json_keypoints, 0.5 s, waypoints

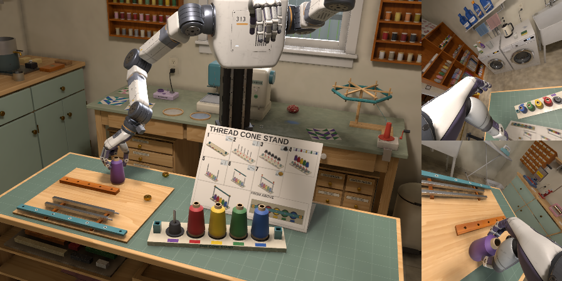R 227 -534 86, 0 0 -100, 18 -98 0, 40, tips 15 18 124, 24 73 125, 7 72 125, -10 40 64, -22 40 58. L 558 -96 635, 0 0 -100, -100 0 0, 96, tips 15 12 123, 21 -106 124, 4 -106 125, -13 -107 122, -28 -104 102. Base. Camera 1734 -420 840, -90 15 -40, 16 99 2
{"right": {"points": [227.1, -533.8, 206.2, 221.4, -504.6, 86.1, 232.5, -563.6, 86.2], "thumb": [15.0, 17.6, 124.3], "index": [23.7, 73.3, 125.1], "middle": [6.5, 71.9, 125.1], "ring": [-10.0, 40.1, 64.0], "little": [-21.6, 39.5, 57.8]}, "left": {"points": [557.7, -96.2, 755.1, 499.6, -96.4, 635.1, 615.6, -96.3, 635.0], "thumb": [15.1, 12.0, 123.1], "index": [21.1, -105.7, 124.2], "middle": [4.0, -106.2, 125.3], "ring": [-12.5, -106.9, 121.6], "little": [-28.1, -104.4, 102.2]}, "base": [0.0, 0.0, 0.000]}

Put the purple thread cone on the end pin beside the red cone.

{"right": {"points": [235.2, -529.2, 231.0, 230.6, -507.7, 110.9, 239.3, -551.3, 111.0], "thumb": [15.9, 35.0, 120.8], "index": [22.7, 63.4, 124.0], "middle": [6.3, 61.9, 123.1], "ring": [-10.0, 40.1, 59.8], "little": [-20.2, 40.0, 55.1]}, "left": {"points": [557.4, -96.1, 755.1, 499.4, -96.2, 635.1, 615.4, -96.1, 635.1]}}
